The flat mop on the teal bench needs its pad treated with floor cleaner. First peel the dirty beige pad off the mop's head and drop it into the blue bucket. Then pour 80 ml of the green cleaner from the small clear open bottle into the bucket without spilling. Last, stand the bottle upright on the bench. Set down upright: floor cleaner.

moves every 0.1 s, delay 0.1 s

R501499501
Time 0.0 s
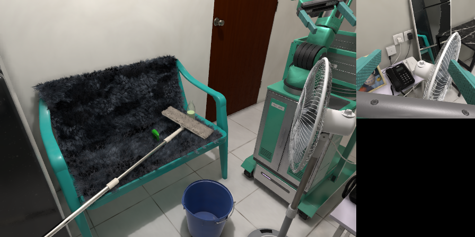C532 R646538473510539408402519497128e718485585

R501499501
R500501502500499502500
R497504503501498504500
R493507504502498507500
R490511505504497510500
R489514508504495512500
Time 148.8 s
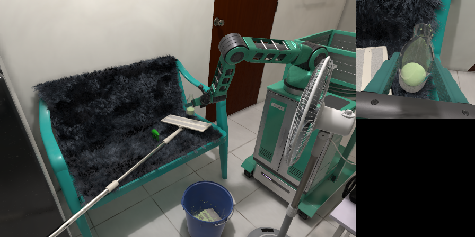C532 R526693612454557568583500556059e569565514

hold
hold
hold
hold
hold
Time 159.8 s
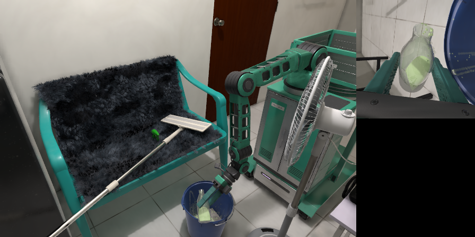C532 R534740436431558456545582536059e577598494

hold
hold
hold
hold
hold
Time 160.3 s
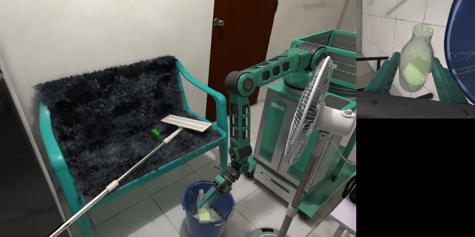C532 R534739436431557456546582535059e577598494

hold
hold
hold
hold
hold
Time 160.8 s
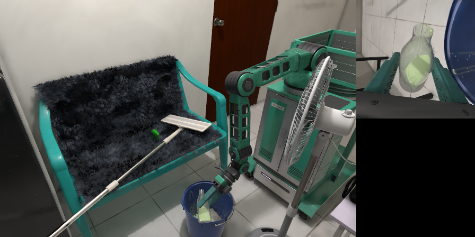C532 R534739436431557456546582535059e577598494

hold
hold
hold
hold
hold
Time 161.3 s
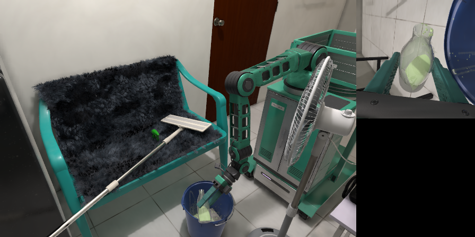C532 R534739436431557456546582535059e577598494

hold
hold
hold
hold
hold
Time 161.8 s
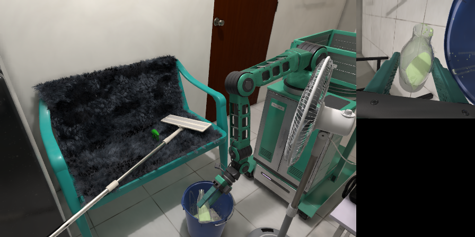C532 R534739436431557456546582535059e577598494

hold
hold
hold
hold
hold
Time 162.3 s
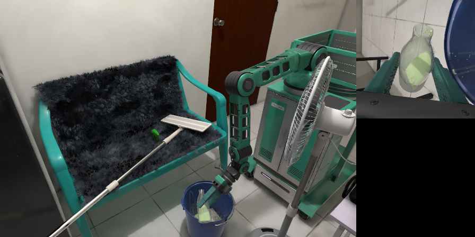C532 R534739436431557456546582535059e577598494

hold
hold
hold
hold
hold
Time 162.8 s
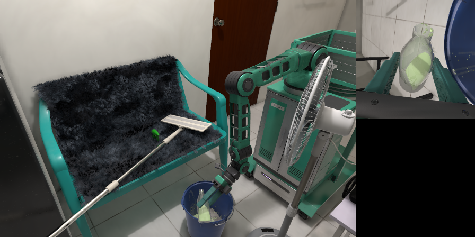C532 R534739436431557456546582535059e577598494

hold
hold
hold
hold
hold
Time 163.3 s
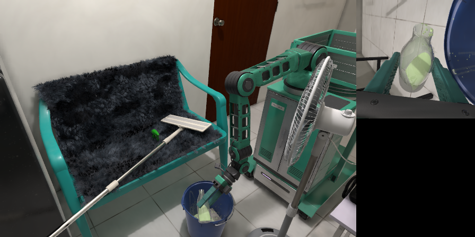C532 R534739436431557456546582535059e577598494

hold
hold
hold
hold
hold
